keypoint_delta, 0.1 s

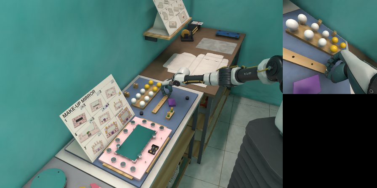R 143 982 1305, 0 100 0, -77 0 64, 16, tips 14 31 125, 24 59 126, 7 64 126, -10 40 65, -21 39 59. Base. Camera 1024, -2 60 80, 100 3 0

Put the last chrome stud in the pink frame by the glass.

R493481492489500510512501490t502516496i498494498m499492497r500500497l501500497 B500500500
